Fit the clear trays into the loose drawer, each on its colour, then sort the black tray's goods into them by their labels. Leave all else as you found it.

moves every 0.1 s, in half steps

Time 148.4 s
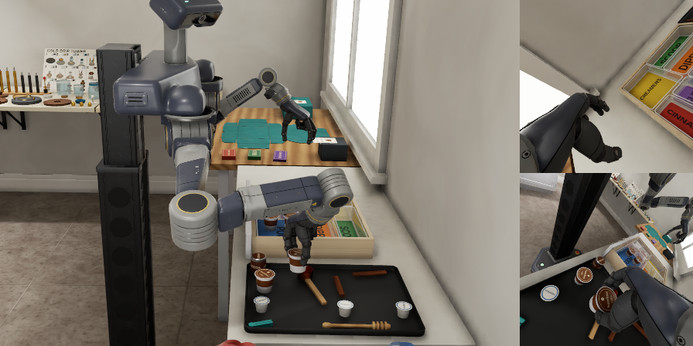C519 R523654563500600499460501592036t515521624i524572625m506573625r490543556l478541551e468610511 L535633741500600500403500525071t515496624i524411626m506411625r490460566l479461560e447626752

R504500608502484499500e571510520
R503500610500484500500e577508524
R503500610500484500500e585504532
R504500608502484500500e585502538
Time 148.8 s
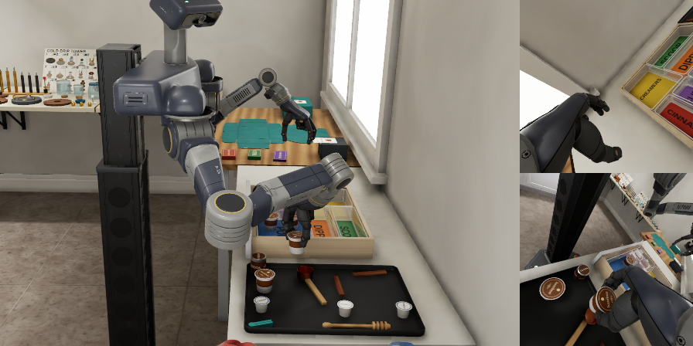C519 R524654588500600499448501586036t515521624i524572625m506573625r490543556l478541551e485612517 L535633741500600500403500525071t515496624i524411626m506411625r490460566l479461560e447626752

R504500608502484499500e587504549
R504498608502484499500e587502557
R502498608502484499500e586498567
R504500608500484500500e582498574
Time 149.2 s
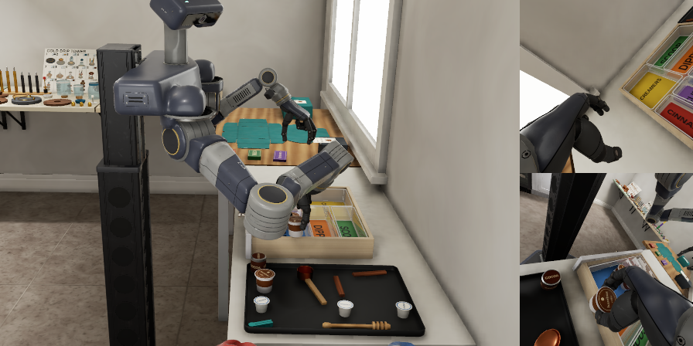C519 R525654612500600500438500578036t515521624i524572625m506573625r490543556l478541551e505612529 L535633741500600500403500525071t515496624i524411626m506411625r490460566l479461560e447626752

R504502606500484500500e576498583
R503512602502486499500e563502584
R502528589502488499500e546510578
R499554553500492498500e522522553
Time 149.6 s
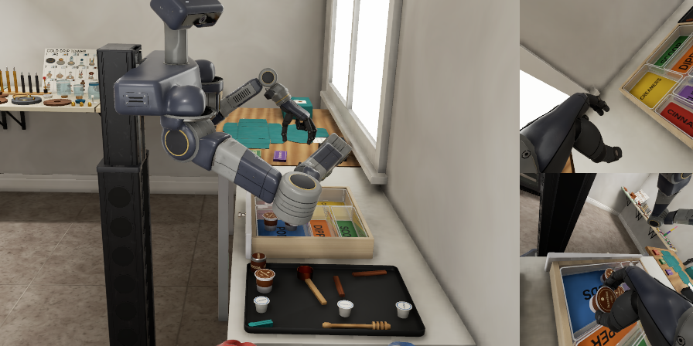C519 R526657635500600500430500571036t515521624i524572625m506573625r490543556l478541551e519612548 L535634741500600500403500525071t515496624i524411626m506411625r490460566l479461560e447627752

R498574516e497534522
R498566500e488532505
R499544496502500500500
R499522498
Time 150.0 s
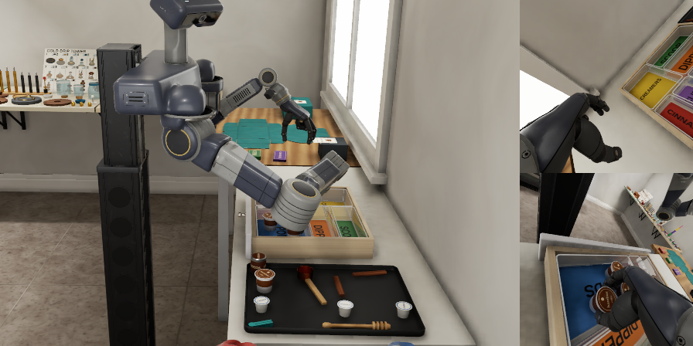C519 R526671637500600500429500570036t515521624i524572625m506573625r490543556l478541551e518618551 L535633741500600500403500525071t515496624i524411626m506411625r490460566l479461560e447626752

hold
hold
hold
hold
Rt501505499i500497499m500497499
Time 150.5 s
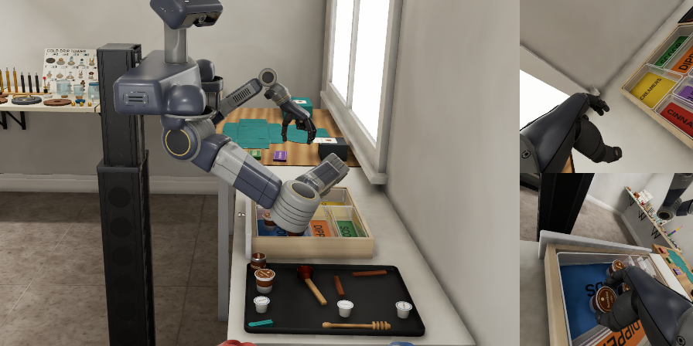C519 R526672637500600500429500570036t515521624i524572625m506573625r490543556l478541551e518619551 L535634741500600500403500525071t515496624i524411626m506411625r490460566l479461560e447626752

R499500498t500499500i500499500m500499500
Rt500499500i500502500m500502500
Rt500498500i500503500m500503500
Rt500497500i500504500m500504500
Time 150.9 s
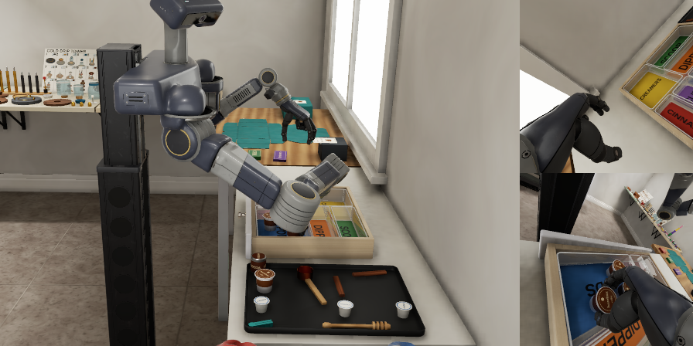C519 R526672637500600500429500570041t515518624i524574625m506575625r490543556l478541551e518619551 L535634741500600500403500525071t515496624i524411626m506411625r490460566l479461560e447626752

Rt500493500i500508500m500508500r500499502l500499501
Ri500507500r500500504l500498505
Ri500505500r500499504
hold
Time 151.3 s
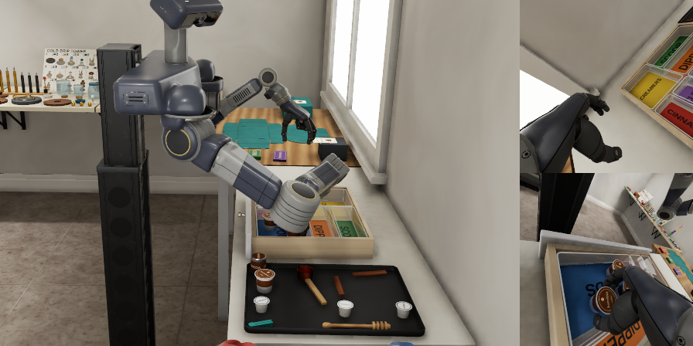C519 R526672637500600500429500570055t514512624i524582625m506582625r490542560l478539555e518619551 L535634741500600500403500525071t515496624i524411626m506411625r490460566l479461560e447626752

Rr500497504l501500502
Rr500498504
Rr500499505l501500502
Rr500500502
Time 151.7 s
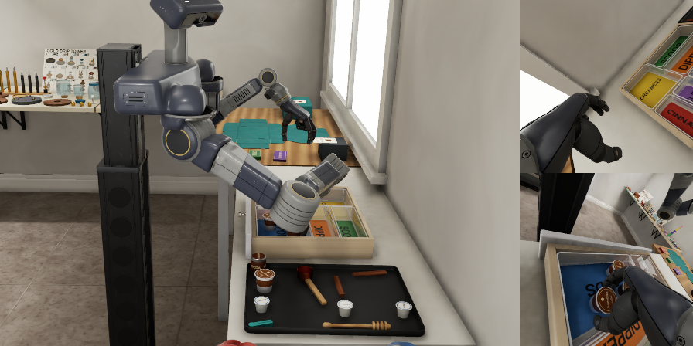C519 R526672637500600500429500570056t515512624i524582625m506582625r490540565l479539557e518619551 L535634741500600500403500525071t515496624i524411626m506411625r490460566l479461560e447626752

Rr500500502l500500502
Rl500500502
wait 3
R499500496
hold
hold
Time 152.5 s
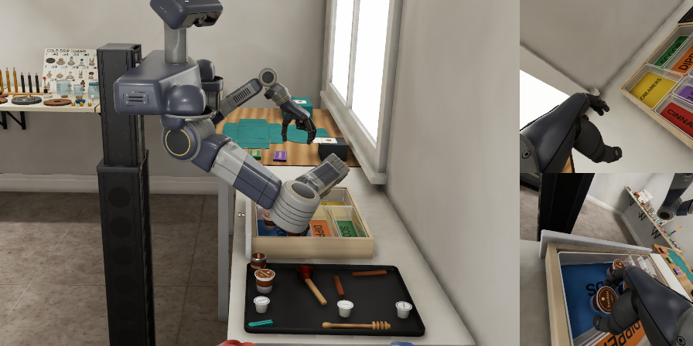C519 R526672637500600500429500570056t515512624i524582625m506582625r490540566l479539560e518619551 L535634741500600500403500525071t515496624i524411626m506411625r490460566l479461560e447626752

hold
R496478499
R496452499
R497428495e512466493
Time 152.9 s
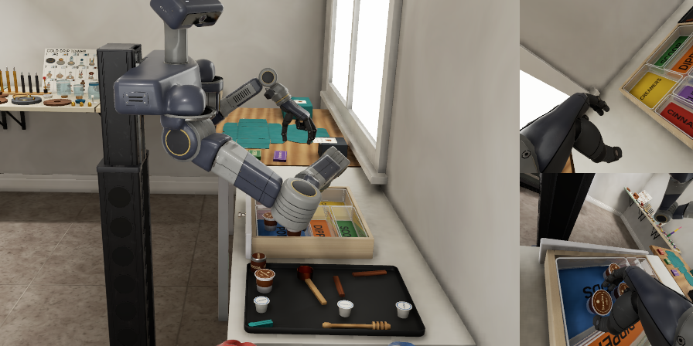C519 R526665637500600500429500570056t515512624i524582625m506582625r490540566l479539560e519617551 L535634741500600500403500525071t515496624i524411626m506411625r490460566l479461560e447626752

R496416484t500497500i500503500m500502500e509458482
R483438454500506500500e485474455
R472468423500510500500m500502500e455494425
R466488405500510500500e435506413
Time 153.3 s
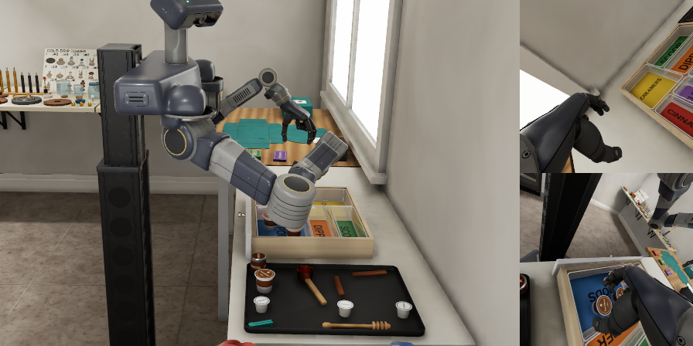C519 R522654625501600500432500573061t514509624i524585625m506585625r490540566l479539560e515611541 L535634741500600499403500525071t515496624i524411626m506411625r490460566l479461560e447626752

R465498402500510500500e424508417
R465500402500510500500e416510425
R464500404500512502500e409506429
R466500405500512502500e404502439
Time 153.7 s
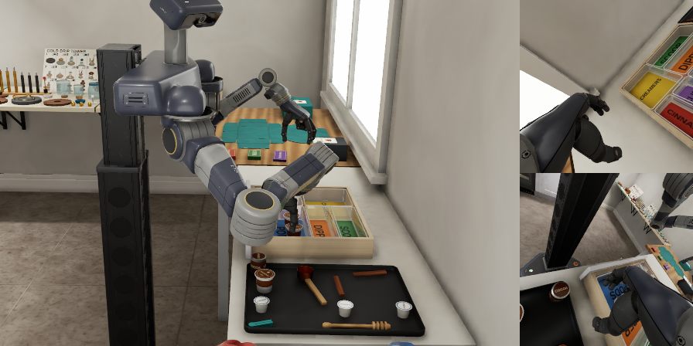C519 R515654604500600500439500579061t514509624i524585625m507585625r490540566l479539560e496613523 L535634741500600500403500525071t515496624i524411626m506411625r490460566l479461560e447627752

R467500403500510500500e398498447
R464500404500510500500e393496457
R466500405498510501500e393498465
R468504405498510501500e395496475
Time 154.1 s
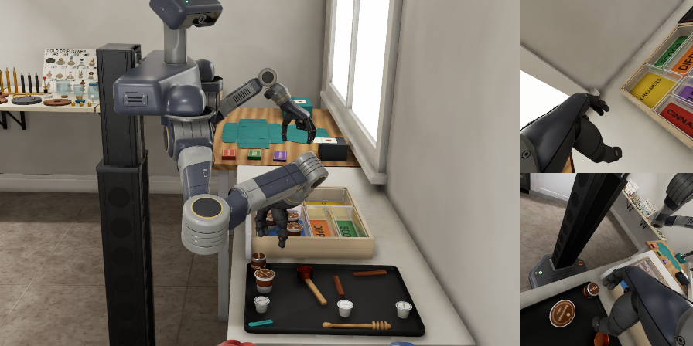C519 R507654583501600501445500584061t514509624i524585625m506585625r490540566l479539560e472613513 L535633741500600500403500525071t515496624i524411626m506411625r490460566l479461560e447626752

R469510412500510500500e401492485
R478524439500508500500e433502497
R489534470
R497524489
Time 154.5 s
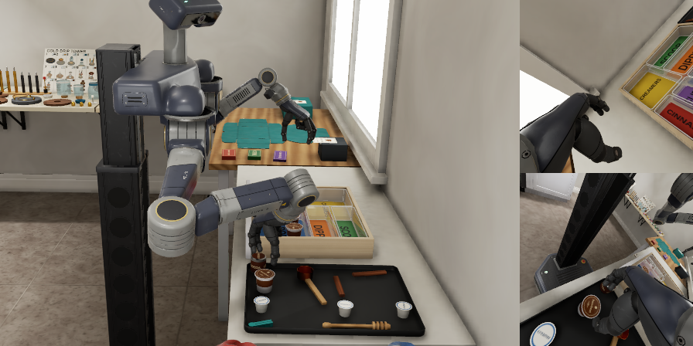C519 R503658572501600501449500586061t514509624i524585625m506585625r490540566l479539560e455614512 L534633741500600500403500525071t515496624i524411626m506411625r490460566l479461560e447626752

R499508498
hold
hold
hold
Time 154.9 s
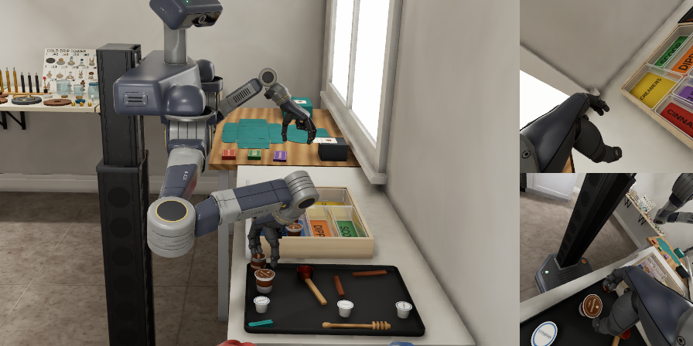C519 R503660571500600501449500586061t514509624i524585625m506585625r490540566l479539560e455614512 L535633741500600500403500525071t515496624i524411626m506411625r490460566l479461560e447626752

hold
hold
R499516496
R500536494498500501500
R499546496
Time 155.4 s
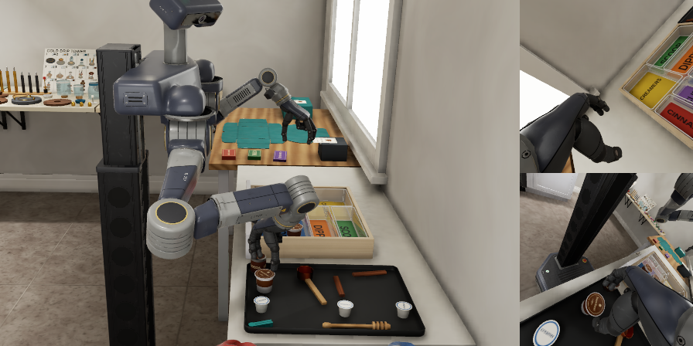C519 R504664570500600500449500586061t514509624i524585625m506585625r490540566l479539560e455616512 L535633741500600500403500525071t515496624i524411626m506411625r490460566l479461560e447626752

R499550498500500500500
R499542498
R498530500e499508504
R498516500
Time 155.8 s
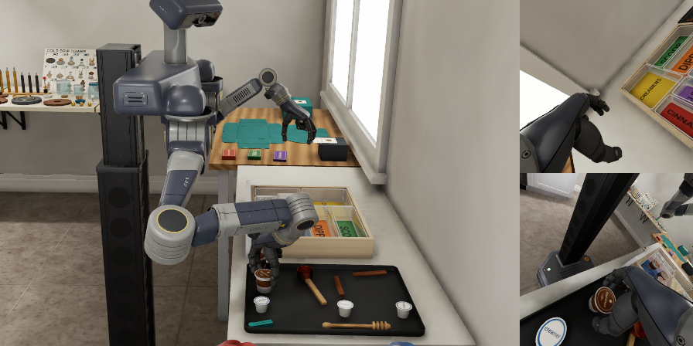C519 R504673570500600500449500586061t514509624i524585625m506585625r490540566l479539560e454619514 L535633741500600500403500525071t515496624i524411626m506411625r490460566l479461560e447626752

hold
hold
Rt501506500i500496500m500496500
R498500500t501513500i500488500m500488500
Rt500513500i500488500m500488500
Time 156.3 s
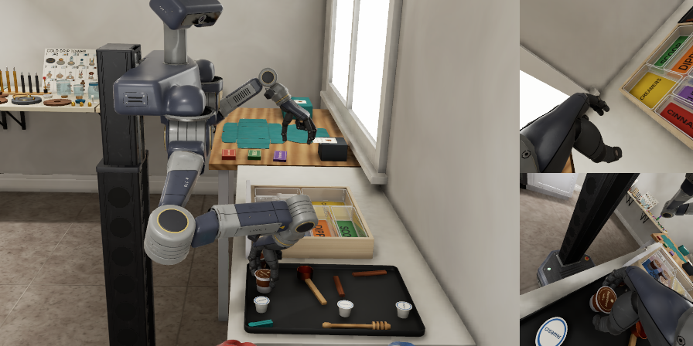C519 R504673570500600500449500586050t515515624i524580625m506580625r490540566l479539560e454620514 L535633741500600500403500525071t515496624i524411626m506411625r490460566l479461560e447626752

Rt500511500i500488500m500488500
Rt500501500i500499500m500499500r500500499
Rt501504499i499500499m500498498r500501498l500500498
Rt501510498i499498499m500497498r500500497l501500497
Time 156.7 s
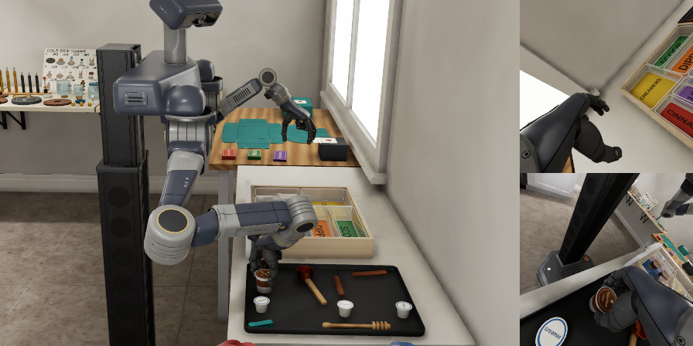C519 R504674570500600500449500586039t515519624i524573626m507574626r490540566l479539560e454620514 L535633741500600500403500525071t515496624i524411626m506411625r490460566l479461560e447626752

Rr500500497
Rt500510499i500494500m500493499r500500497l501501497
Rr500500497
Ri499494499r500500497l500500498
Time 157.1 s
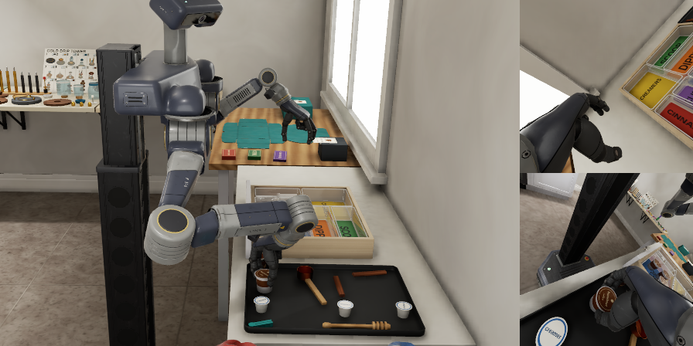C519 R504674570500600500449500586037t515521624i524572626m507573625r490540562l479540555e454620514 L535633741500600500403500525071t515496624i524411626m506411625r490460566l479461560e447626752

Rr500500497l500500498
Rl500500498
R498496500r500501497l500501498
R498478501
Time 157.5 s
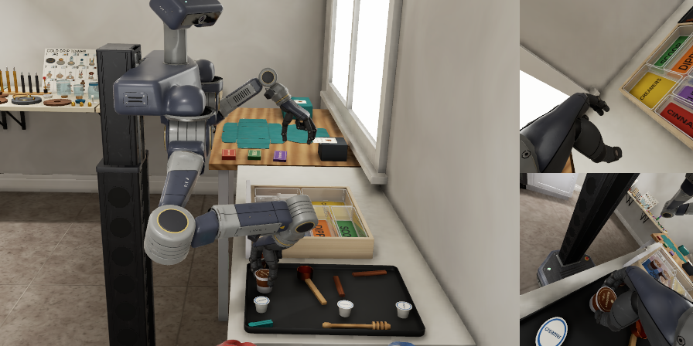C519 R504673570500600500449500586037t515521624i523572625m507573625r490540558l479540553e454619514 L535633741500600500403500525071t515496624i524411626m506411625r490460566l479461560e447626752

R499454506t500507499i500497500m500496499l500501498
R501432521r499501499l500501499
R502422540e540474489
R506438566r500502499e559480494
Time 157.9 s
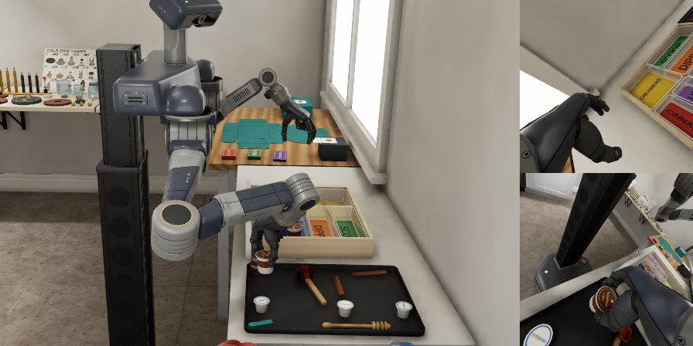C519 R504662574500600500449500586037t515521624i524573626m507573626r490541557l478541551e458615512 L535633741500600500403500525071t515496624i524411626m506411625r490460566l479461560e447627752

R508460589t500509498i499496499m499495498e579496506
R508480599t501510498i499495499m499494498e589506516
R507494601e593510525
R509500603t501510498e596510535
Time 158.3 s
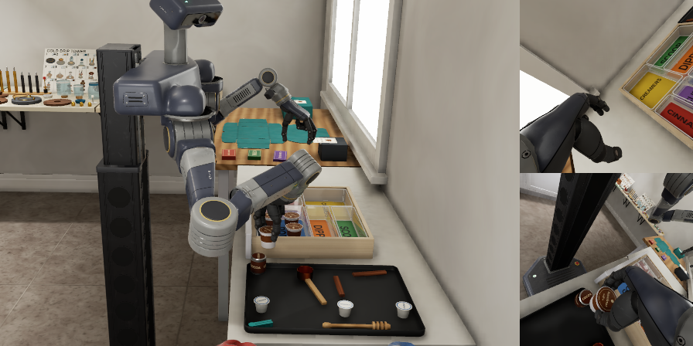C519 R506654596500600499449501586037t515521624i523572626m506573625r490543556l478542551e478615515 L535634741500600500403500525071t515496624i524411626m506411625r490460566l479461560e447626752

R509500603e598508545
R509500601e595508555
R509500601e591506562
R509500601e588502570
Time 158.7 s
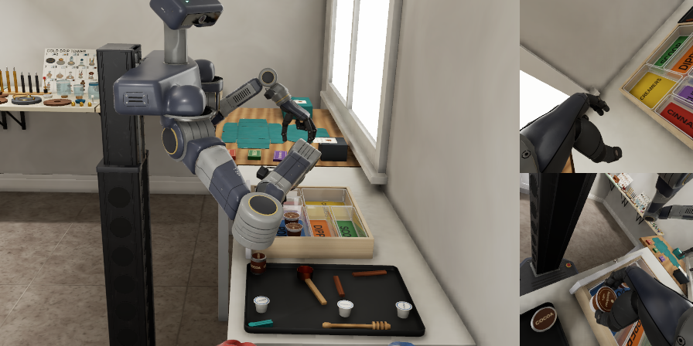C519 R508654619499600499449501586036t515521624i523572626m506573625r490543556l478542551e500616527 L535634741500600500403500525071t515496624i524411626m506411625r490460566l479461560e447626752

R508502597502500499500e576500573
R506510574
R503518544
R501514519
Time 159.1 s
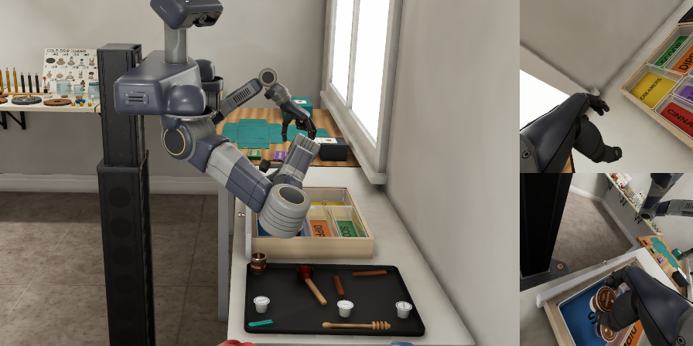C519 R510656635500600499449500586036t515521624i523572626m506573625r490543556l478542551e512617540 L535634741500600500403500525071t515496624i524411626m506411625r490460566l479461560e447626752

hold
hold
R499500498
hold
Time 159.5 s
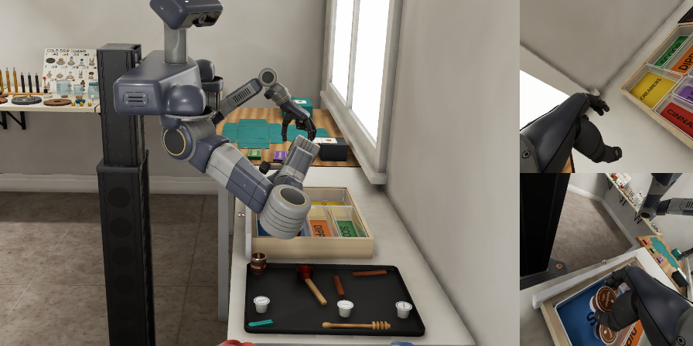C519 R510657636500600500449500586036t515521624i523572626m506573625r490543556l478542551e512618541 L535634741500600500403500525071t515496624i524411626m506411625r490460566l479461560e447626752

Rt499510499
hold
hold
R499518498
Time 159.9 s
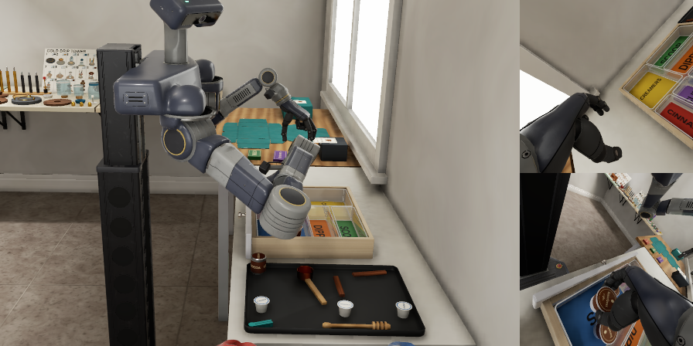C519 R510658636500600500449500586037t514521624i523572626m506573625r490543556l478542551e512618541 L535634741500600500403500525071t515496624i524411626m506411625r490460566l479461560e447626752

R499538496
R499548496
R499550498e488518499
R499544498
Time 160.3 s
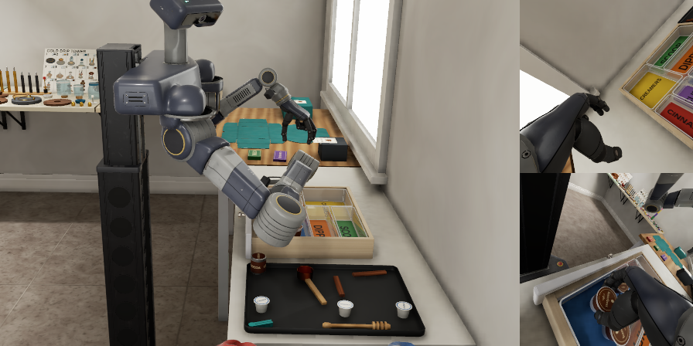C519 R510668636500600500449500586037t514521624i523572626m506573625r490543556l478542551e509622540 L535633741500600500403500525071t515496624i524411626m506411625r490460566l479461560e447626752

R499530498t501510498
R498516500
hold
R499500498
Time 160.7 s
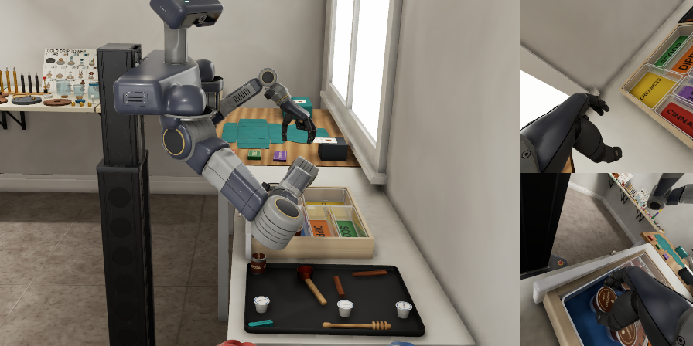C519 R510672636500600500449500586036t514521624i523572626m506573625r490543556l478542551e508624541 L535634741500600500403500525071t515496624i524411626m506411625r490460566l479461560e447626752

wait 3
Rt501505499i500497499m500497499
Rt499500500i500499500m500499500
Rt500499500i500502500m500502500
Rt500498500i500503500m500503500
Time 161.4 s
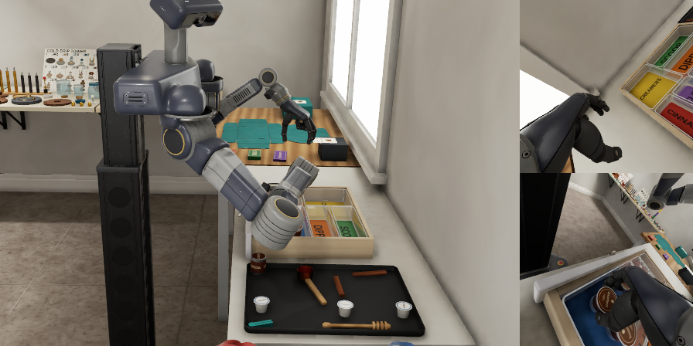C519 R510672636500600500449500586040t514519624i524574626m506575625r490543556l478542551e508624540 L535634741500600500403500525071t515496624i524411626m506411625r490460566l479461560e447626752

Rt500497500i500504500m500504500
Rt500493500i500508500m500507500r500499502l500499501
Rt501493500i500507500r500497503l500500503
Rr500498506l500499503
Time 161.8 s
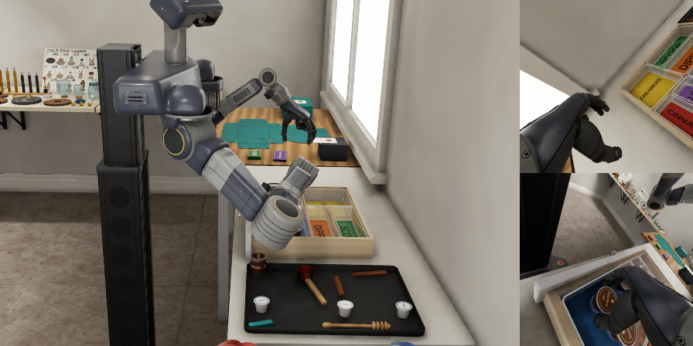C519 R510672636500600500449500586052t514514624i524581626m506581625r490541558l478541552e508624540 L535634741500600500403500525071t515496624i524411626m506411625r490460566l479461560e447626752

Rr500499504l501497504
Rl501498504
Rr500500502l501499503
hold
Rm501500500r500500502l500500502
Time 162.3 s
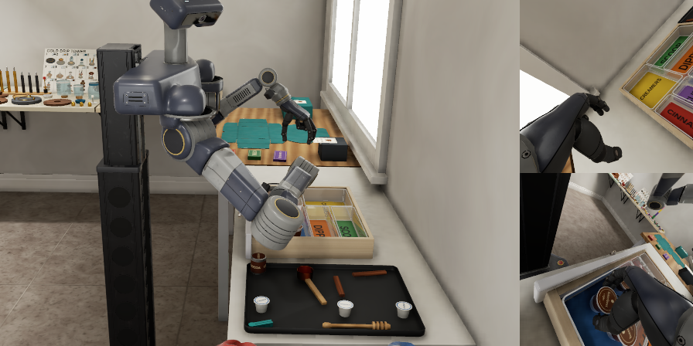C519 R510672636500600500449500586056t515511624i524582625m506582625r490540564l479539558e508624541 L535634741500600500403500525071t515496624i524411626m506411625r490460566l479461560e447626752

Rr500500502
Rr500500502
R498486500
R498464500
R499438498
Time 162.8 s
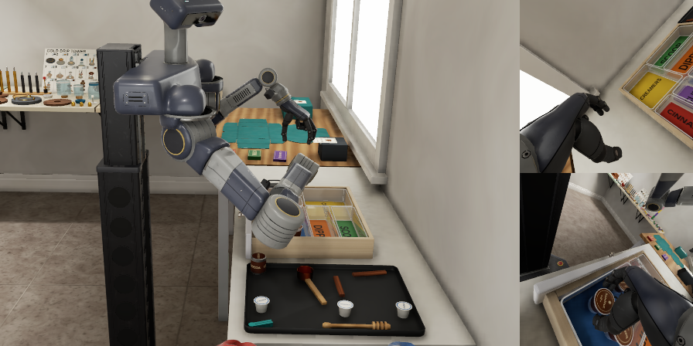C519 R510668636500600500449500586056t515511624i524582625m507582625r490540565l479539559e509623541 L535634741500600500403500525071t515496624i524411626m506411625r490460566l479461560e447626752

R499414498e525458500
R505418479500506500500t500502500i500499500m500499500e509458480
R521448443500518500500t500507500i500497500m500497500r500500499l500500499e472476449
R534476416500528500500t500502500i500499500m500499500r500500501l500500501e437494430
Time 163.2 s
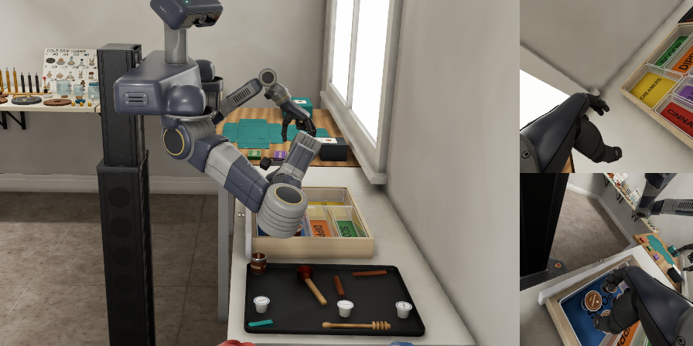C519 R513652630500600500455500589052t515514624i524581625m507581625r490540565l479539559e509615535 L535634741500600499403500525071t515496624i524411626m506411625r490460566l479461560e447627752

R539492403500532500500t500505500i500497500m500497500r499500500l500501500e421500428
R540498401500532500500t500499500r500500501l500500501e417502438
R540500401500530500500t500504500l501500500e418504450
R541500403500532500500t500499500e422500460
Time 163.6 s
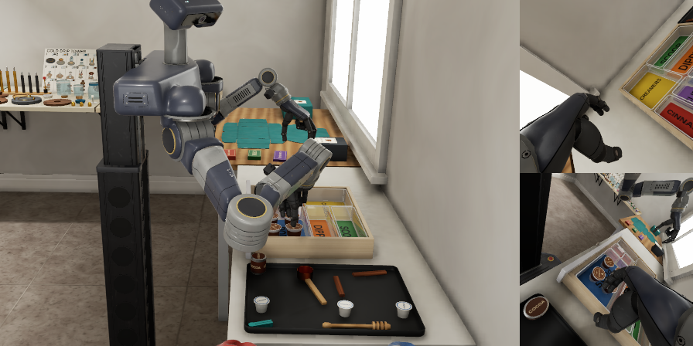C519 R522651609500600501477499597047t515517624i524578625m507578625r490540566l479539560e490616521 L535633741500600500403500525071t515496624i524411626m506411625r490460566l479461560e447626752

R541500403498532500500e428496465
R539500403498532500500e436498476
R539500403500532500500e443496481
R541500403500532500500e450496485
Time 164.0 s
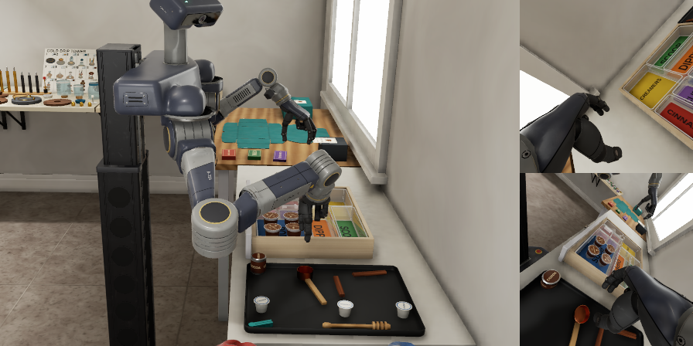C519 R531652587500600501503499600047t515516624i524578625m507578625r490540566l479539560e474616515 L535633741500600500403500525071t515496624i524411626m506411625r490460566l479461560e447626752

R541500403498532500500e460492488
R539498403498532500500e467492492
R539498403498530500500e475494494
R541500403500532500500e483494496
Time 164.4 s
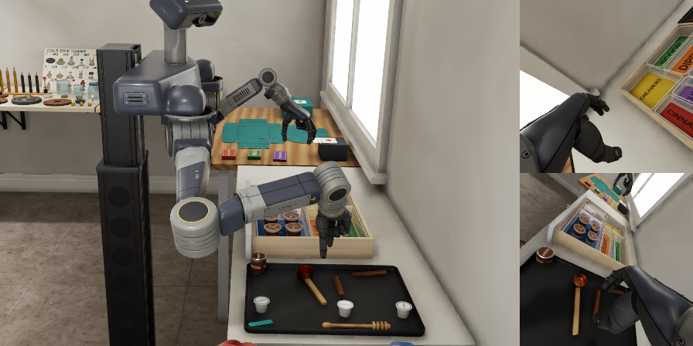C519 R540651565500600500527500596047t515516624i524578625m507578625r490540566l479539560e466615513 L535633741500600500403500525071t515496624i524411626m506411625r490460566l479461560e447626752

R541500403500532500500e489492495
R534512414498528500500e492498498
R528536431498522500500e495510503
R518552455498516500500e496518507
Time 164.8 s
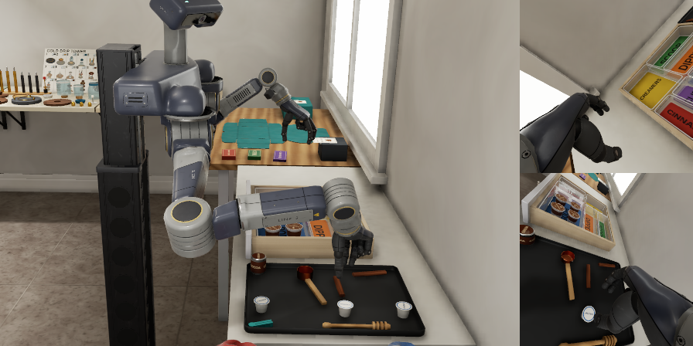C519 R549655546500600500547500589047t515516624i524578625m507578625r490540566l479539560e464615512 L535633741500600500403500525071t515496624i524411626m506411625r490460566l479461560e447627752

R507554481e496524509
R500540498e498520508
R498518501e499510504
R498502501e500500500
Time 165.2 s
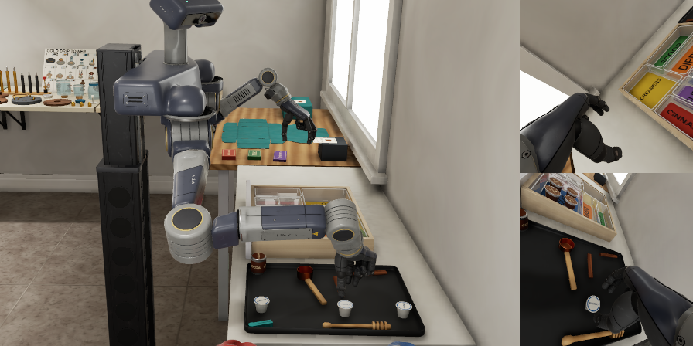C519 R550664544500600500549500587047t515516624i524578625m507578625r490540566l479539560e464619514 L535633741500600500403500525071t515496624i524411626m506411625r490460566l479461560e447626752

hold
hold
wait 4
R500500502
hold
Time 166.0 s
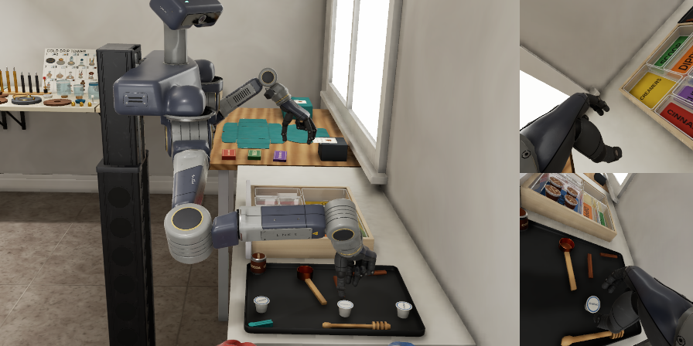C519 R550664544500600499549501587047t515516624i524578625m507578625r490540566l479539560e464618514 L535633741500600500403500525071t515496624i524411626m506411625r490460566l479461560e447626752

hold
hold
R496514501
R496534501502500500500
R498546500
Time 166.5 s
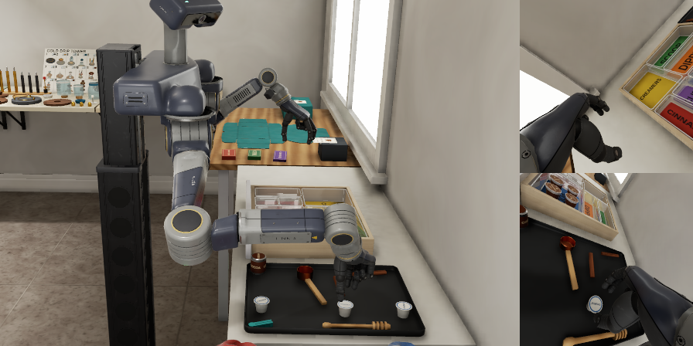C519 R549668544500600500549500587047t515516624i524578625m507578625r490540566l479539560e463621515 L535633741500600500403500525071t515496624i524411626m506411625r490460566l479461560e447626752

R500548500
R498542501
R498530501e499510506
R498516500e498502501
